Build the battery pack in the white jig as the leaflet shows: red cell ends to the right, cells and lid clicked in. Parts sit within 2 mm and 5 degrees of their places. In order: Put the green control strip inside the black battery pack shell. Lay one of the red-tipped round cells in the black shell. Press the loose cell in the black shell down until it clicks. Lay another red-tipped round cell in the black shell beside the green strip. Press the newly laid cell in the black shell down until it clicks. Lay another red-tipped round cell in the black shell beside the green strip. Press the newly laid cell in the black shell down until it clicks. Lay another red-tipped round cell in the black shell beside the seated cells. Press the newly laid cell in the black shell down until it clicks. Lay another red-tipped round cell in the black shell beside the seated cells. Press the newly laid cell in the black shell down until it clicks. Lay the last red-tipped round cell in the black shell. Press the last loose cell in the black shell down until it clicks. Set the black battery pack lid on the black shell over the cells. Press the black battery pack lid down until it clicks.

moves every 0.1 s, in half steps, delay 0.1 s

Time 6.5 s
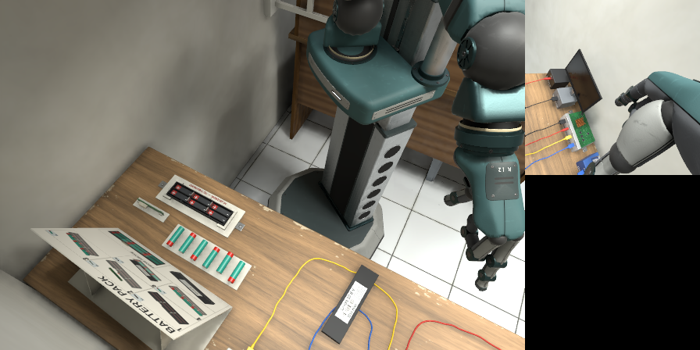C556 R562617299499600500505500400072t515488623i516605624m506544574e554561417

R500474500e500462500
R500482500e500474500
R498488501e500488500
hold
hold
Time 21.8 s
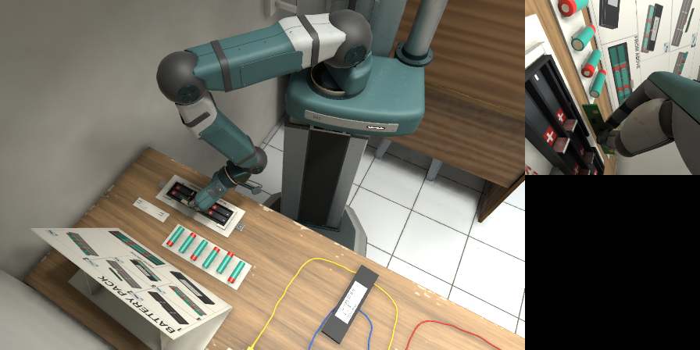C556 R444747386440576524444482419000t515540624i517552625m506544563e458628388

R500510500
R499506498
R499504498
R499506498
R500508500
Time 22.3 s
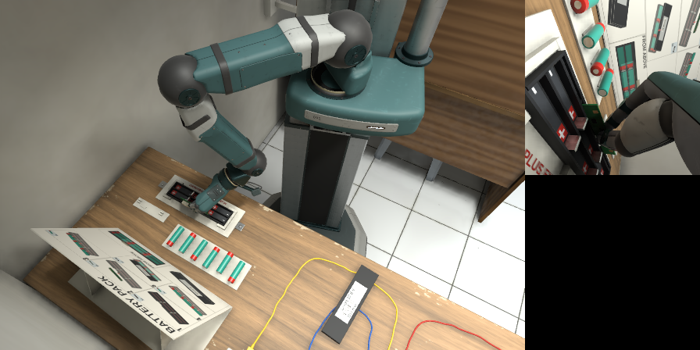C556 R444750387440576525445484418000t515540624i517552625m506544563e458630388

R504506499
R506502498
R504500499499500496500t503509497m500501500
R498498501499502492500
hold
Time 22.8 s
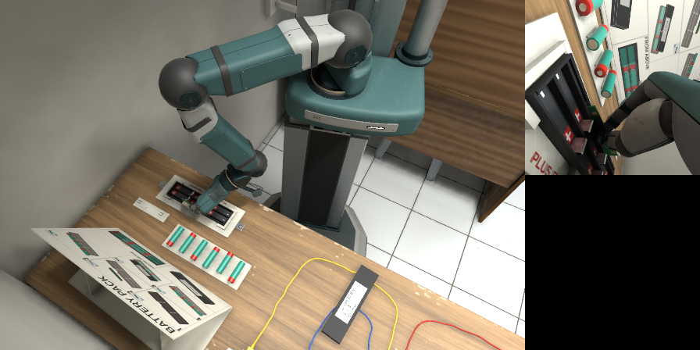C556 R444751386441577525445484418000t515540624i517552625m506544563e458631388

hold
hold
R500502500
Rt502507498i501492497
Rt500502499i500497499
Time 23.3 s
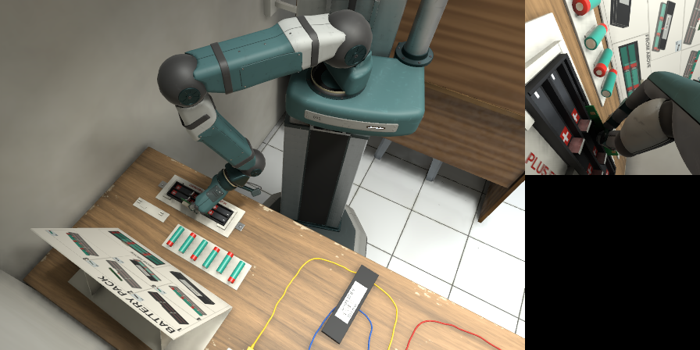C556 R444751386443578525444485419000t515540624i517552625m506545563e458629388

Rt500499500i500501500
Rt500497500i500503500
Rt501495500i500505500
Rt501492500i499509500m500498503
Rt500495500i499507500m500498505
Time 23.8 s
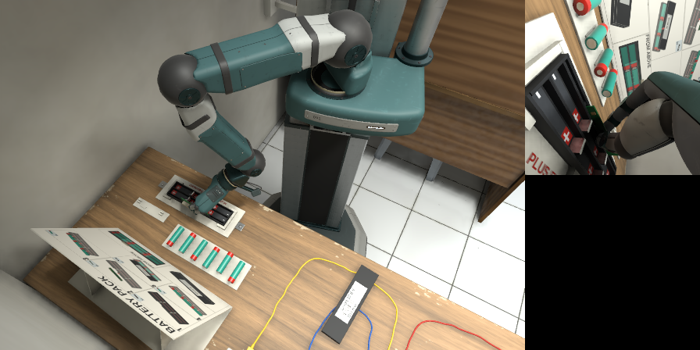C556 R444751386443578525444486419000t515537624i517555625m506545563e458629388

Ri499504500m500499507
hold
R500498500m500500503
R500496500m500500502
R500488500m500500502
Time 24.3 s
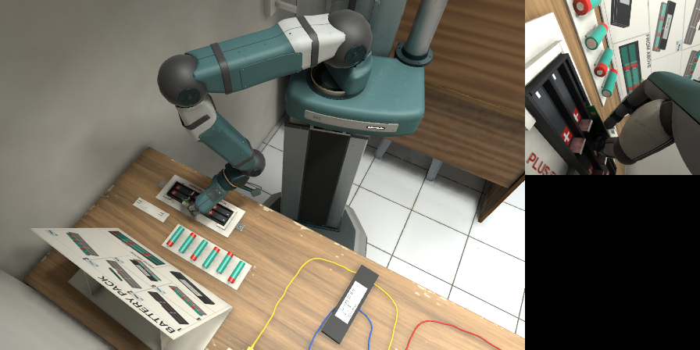C556 R444751386443578525444485419006t515532624i516562625m506543570e458629388

R500482500m500500502
R500476500m500500502
R500476500m500500502
R500484500m500501502
hold
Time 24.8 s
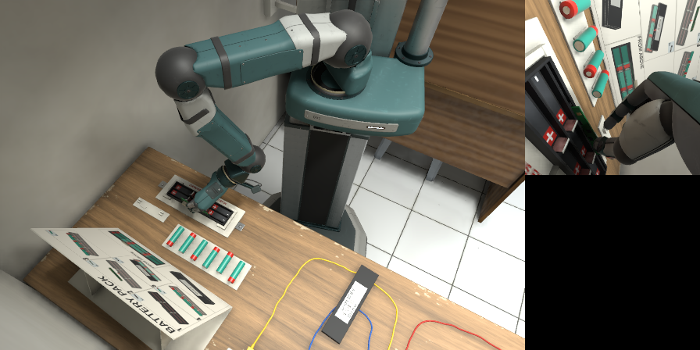C556 R444746386443578525444486419005t515532624i516562625m506543573e458624388

hold
hold
R500504500499500509500
R500508500497498516500
R500518500
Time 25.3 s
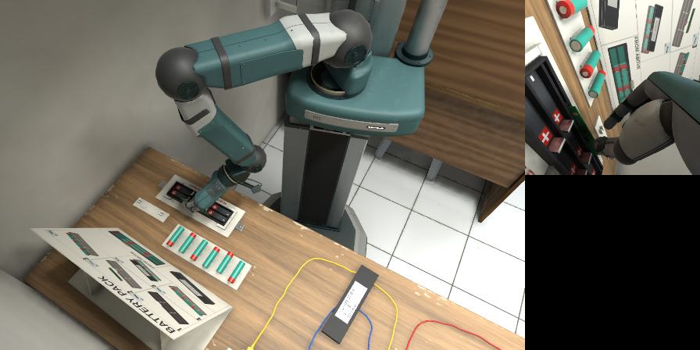C556 R444746386440576524445483418006t515532624i516562625m506544575e458625388

R499526498500500504500i500499500
R500524500t500504499i500495499m500500499
R500518500t500499500i500499500m499500500
Rt500503499i500497499m500500499
Rt500499501i500502501m500500501
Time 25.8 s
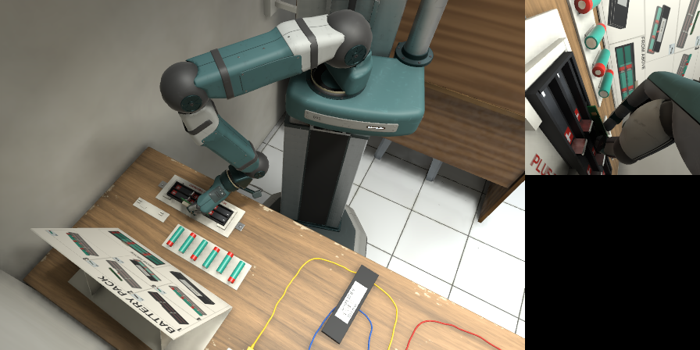C556 R444751386437574524446480418004t515533624i516559625m506544574e458634388

Rt500503501i500497501m500499500
Rm500500501
Rt500505500i501493500
Rt500506500i501493499
Rt500506500
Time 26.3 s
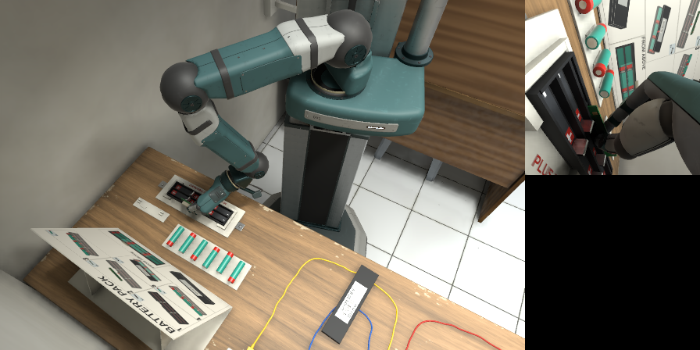C556 R444751386437574524446480418000t515537625i516555626m506544575e458634388

Rt500505500m500500499
Rt500504498i501495498
Rt501507497i502491497m500500497
Rt501510496i502488496m500500497
Rm500500497
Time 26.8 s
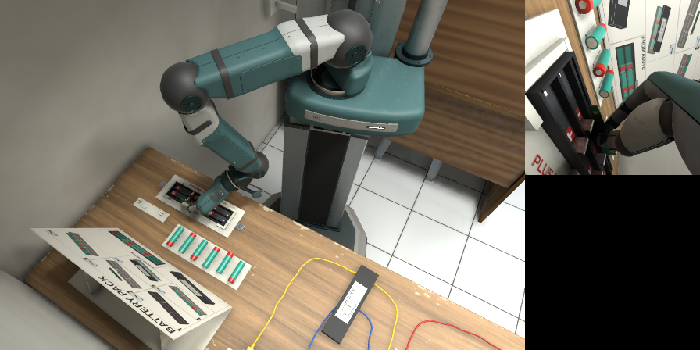C556 R444751386437574524446480418000t515539624i517552626m506544573e458634388

Rt501511496m500500497
Rm500500497
R500496500m500500497
R500490500
R500482500m500500497
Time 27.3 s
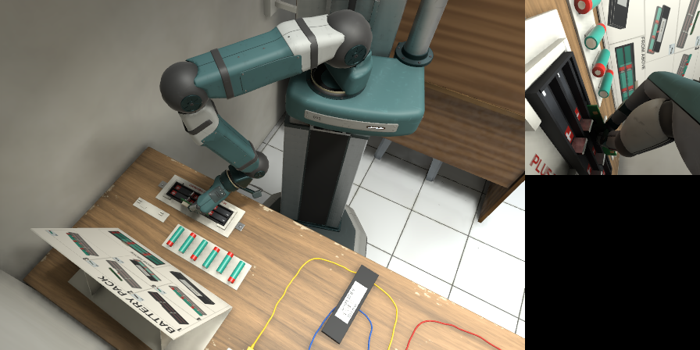C556 R444751386437574524446480418000t515539624i517552626m506544568e458633388

R500478500
R500484500499500498500
R500490500500502496500m500500497
R500496500500502494500
R500498500
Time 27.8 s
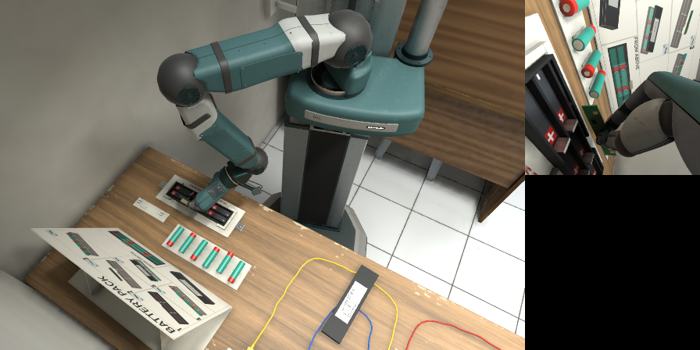C556 R444747386439576524445481419000t515539624i517552626m506544564e458628388

Rm500501499
hold
hold
R499508503502500499500
R499514503504500499500
R500514500
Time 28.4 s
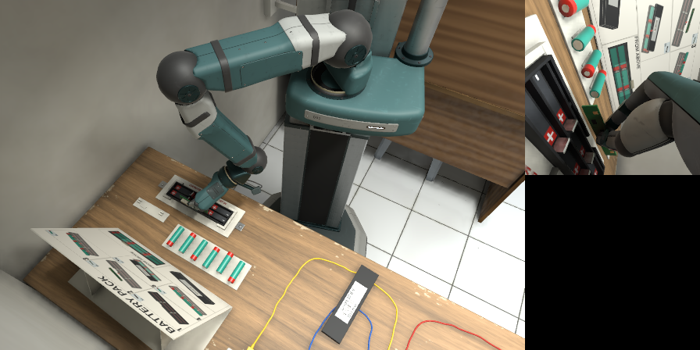C556 R444747386440576524444482419000t515539624i517552626m506545563e458628388

R500510500
R499506498500500500500
R499504496
R499506498
R500508500
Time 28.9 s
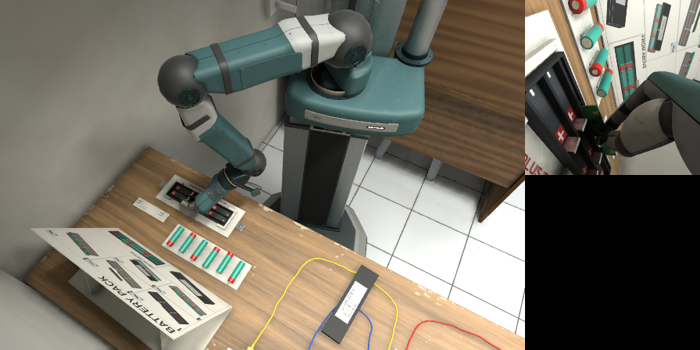C556 R443750386440576525445483418000t515539624i517552626m506545563e458630388

R504506499
R506502498500498500500
R504500499498502494500
R498498501497504491500
R496498501497504492500
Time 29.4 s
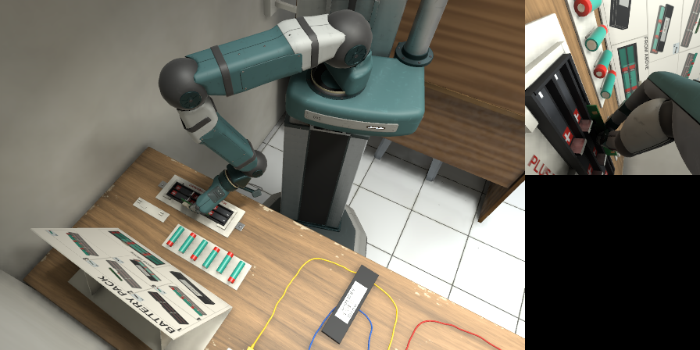C556 R444751386442577524444484419000t515540624i517552626m506545563e458630387

hold
hold
hold
R500502500t502508497i501492497
Rt501503499i501497499
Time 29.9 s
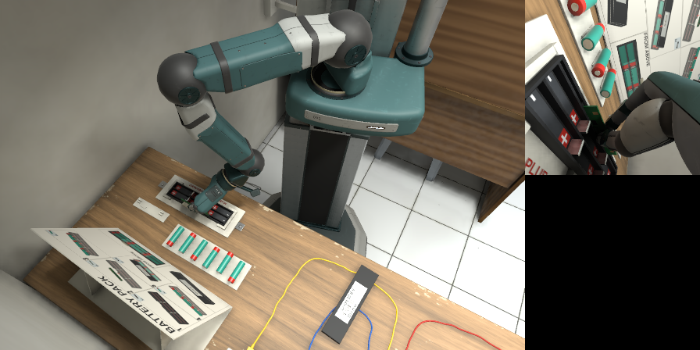C556 R444751386445580525442485420000t515539624i517552626m506545563e458628388

Rt500499500i500501500
Rt500497500i500503500
Rt500495500i499505500
Rt500492500i498511500m500500502
Rt500495500i499509500m500499507
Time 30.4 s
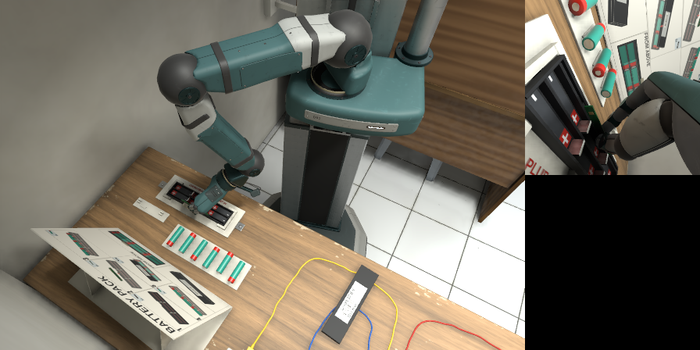C556 R444751386445580525442485420000t515535624i516555626m506545563e458629388

Rt500498500i499505500m500499505
Ri500501500m500499507
Rm500500505
Rm500500505
R500498500
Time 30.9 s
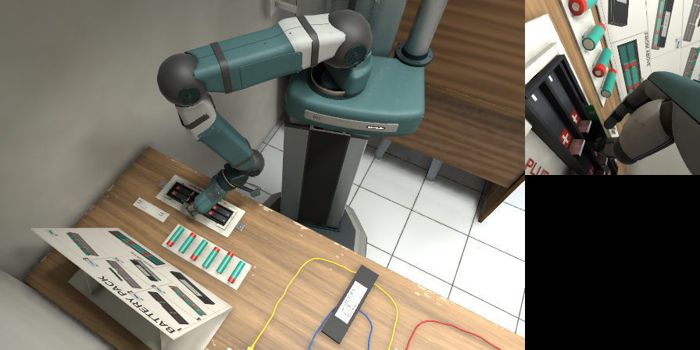C556 R444751386445580525442485420006t515532624i515562626m507544572e458629388

R500494500
R500488500
R500482500
R500476500
R500476500
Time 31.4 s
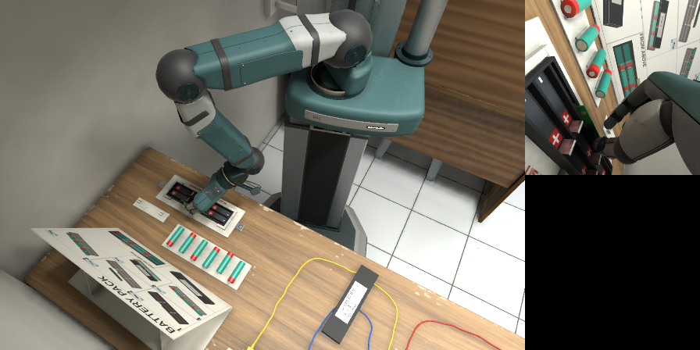C556 R444748386445580525442485420006t515532624i515562626m507544574e458626388

R500484500
hold
hold
hold
R495494491499498498500t500488500i500511500
R487488477500496494500t500476500i499523500
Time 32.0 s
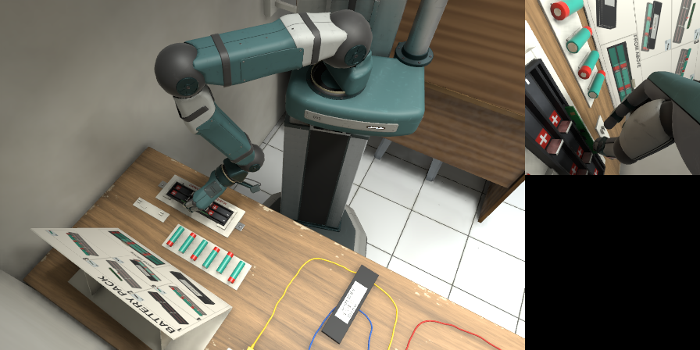C556 R444746386445580525442485420006t515532624i515562626m507544574e458623388

R474488452501494487500t500473500i499527500
R462494431503492480500
R456500422504492475500i500509499
R458502422504492477500
R469504439502494482500
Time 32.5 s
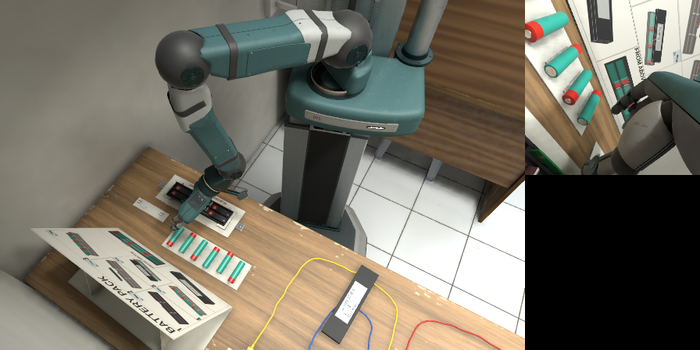C556 R436744373455586523446494416049t515504625i514591626m506544574e462611382

R483506459502498489500
R492504479
hold
R501500497500500500500
hold
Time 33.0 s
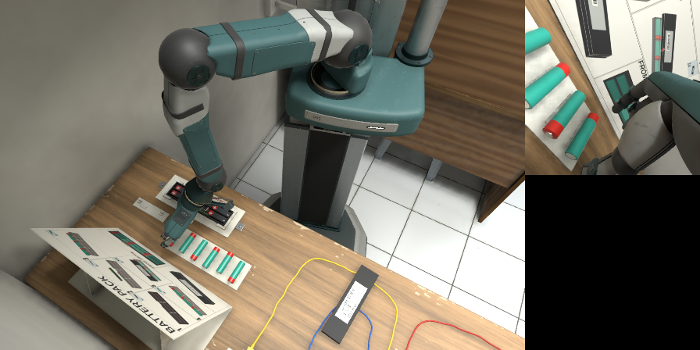C556 R432746363462590523448500415050t515502624i515592625m506544574e465608378

R502502499
R502516499501498502500
R502528499501496504500
R501532497
R502530499t500505500i500494500
R500522500t500510500
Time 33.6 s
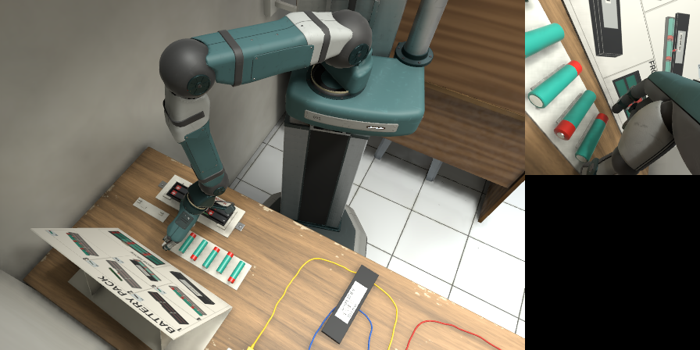C556 R432751363460589523449500414050t515502624i515592625m506544574e464614377

R500512500t500504500i500494500
Rt500504500i500494500
R500502500t501503500i501494500
Rt501510500i501489500m500500497
Rt501516499i502484499
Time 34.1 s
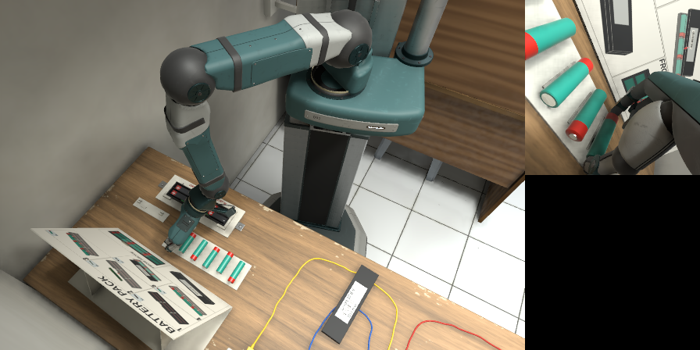C556 R432754363460589523449500414041t515508624i515585625m506544574e464617377

Rm500500497
Rt501517499i502483499m500500497
Ri501483499m500500497
Rm500500497
R500500500m500500497
R500494500
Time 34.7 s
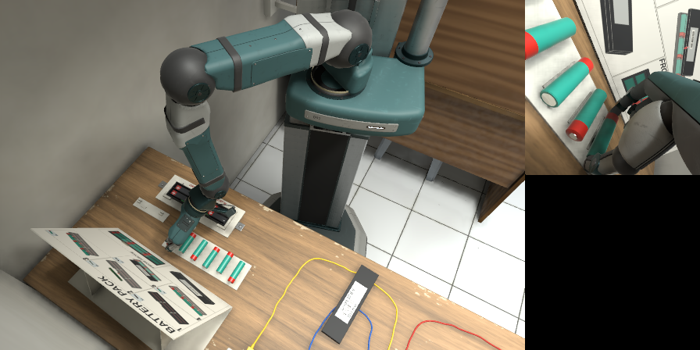C556 R432754363460589523449500414039t515510625i515584625m507544568e464617377

R501484502500502500500m500500497
R497466510492510496500
R497454520485522493500m500500497
R495456532475536490500
R492466541470546488500
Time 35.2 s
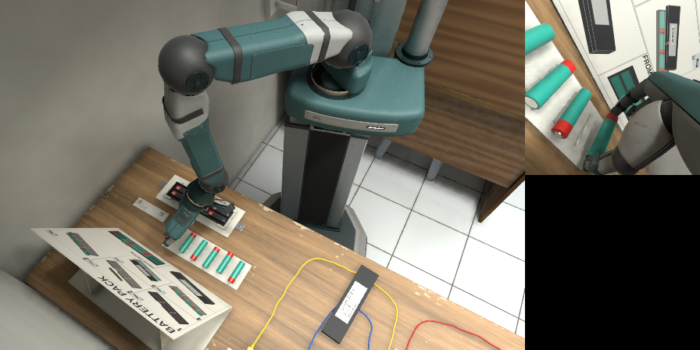C556 R432747365465591521442497418040t515509625i515584625m507544564e464611379

R491476546465550487500t501517498m500501499
R493484550465552487500
R493490550465552487500
R495492551464552490500
R495496551465552492500
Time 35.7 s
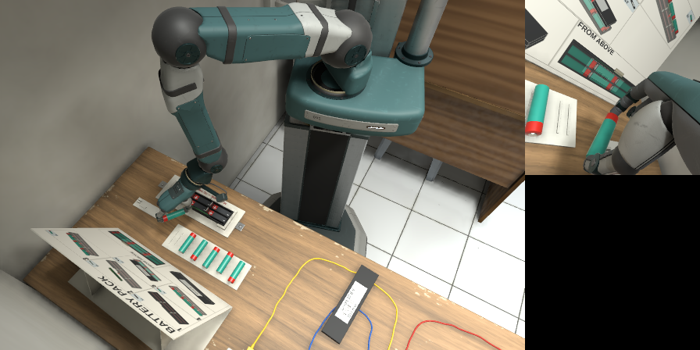C556 R431742376483598503411486456040t515510625i515584625m507545563e461605389

R495500551465550492500
R495500551463550492500
R498502552464550494500
R500506553462550495500
R502508551462550495500
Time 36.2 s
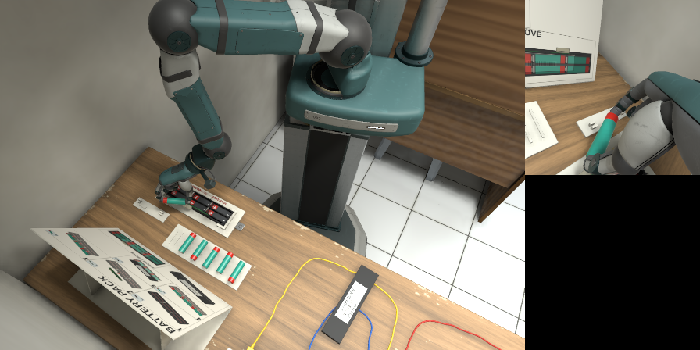C556 R430741388485596476401487507040t515510624i515584625m507545562e457607400

R501510549464546496500
R501514544470542498500
R502514533478530499500
R501512521487518500500
R500508511494510500500
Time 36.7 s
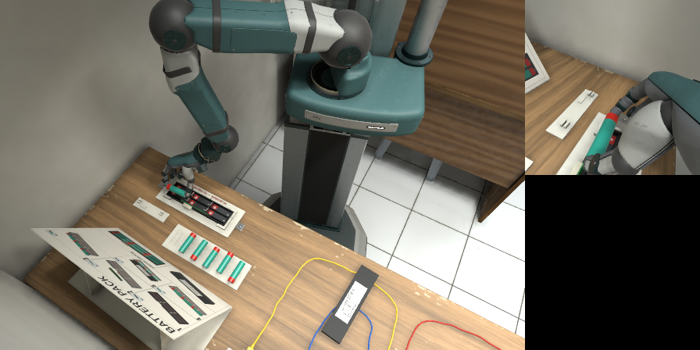C556 R430744399475586456412498547040t515510624i515584625m507545562e454614409

R500502504
hold
hold
R500512500502498499500
R500524500503498497500
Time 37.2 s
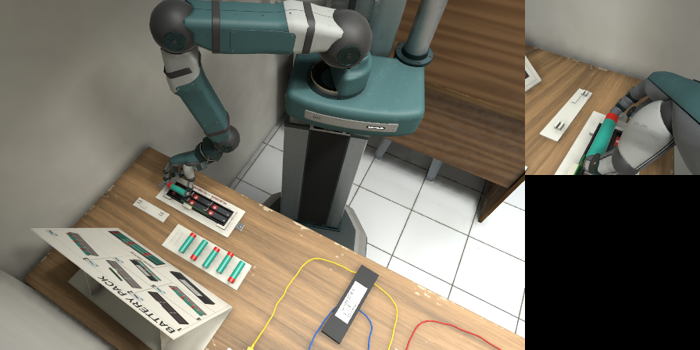C556 R430745400473585454414500551040t515510624i515584625m507545562e454615410

R500526500
R500520500t500512499i501487499
R500514500t500504500i500496500
R500508500t500499500i500501500
Rt500497500i500503500
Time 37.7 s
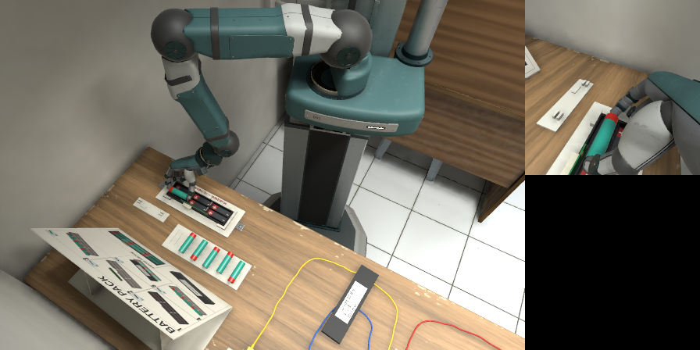C556 R430750400474586455414500550041t515508624i515584625m507545562e453620410

Rt500496500i500505500
Rt500494500i500507500m500499505
Rt500496500i500505500m500499506
Ri500502500m500500507
Rm500500506
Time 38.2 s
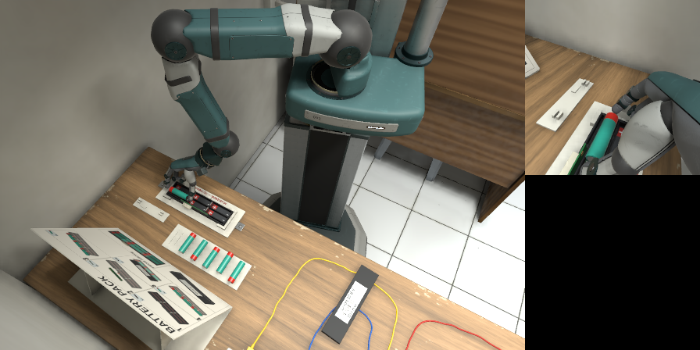C556 R430751400474586455414500550050t515502624i515592625m507544567e453621410

R500498500m500500505
R499484498497502497500m500500504
R503470497495504491500
R519466487493504488500
R538472475493502486500
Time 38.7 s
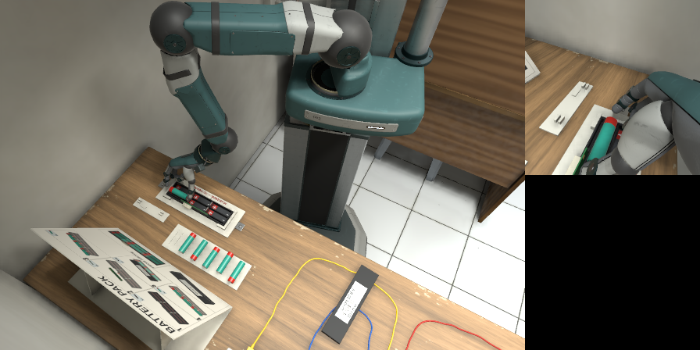C556 R430746399477585454415505552051t515502624i515592625m507544574e454616410

R548488469493498488500
R546504470497496492500
R529516481499496496500
R510520492
R501520497
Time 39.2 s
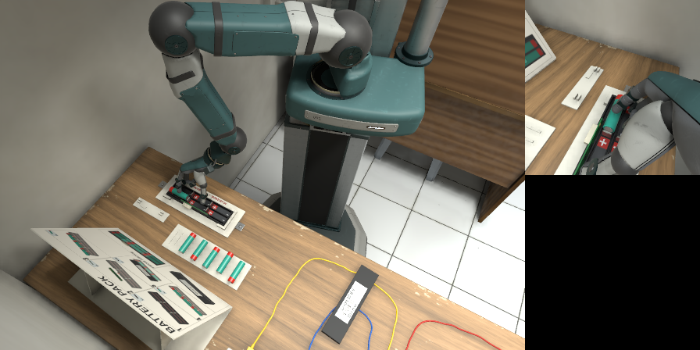C556 R441746393484585450415513550051t515502624i515592625m507544574e455613405

R501522497
R500520496
R500520496
hold
R500518489
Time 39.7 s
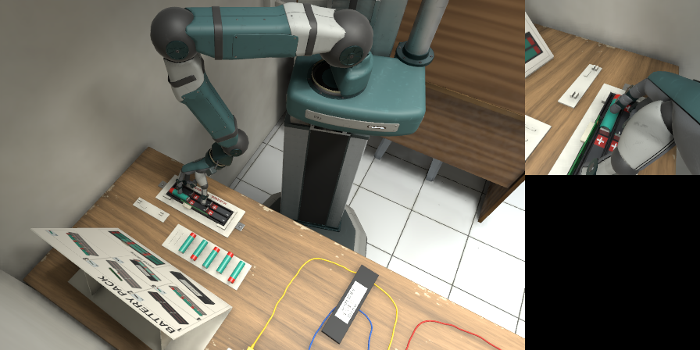C556 R440748395482585451414511550049t515502624i518589626m507544574e454616405

Ri497504500
hold
Ri496505499
R501516487i496506499
R501510487i495507499
R501500485497502491500
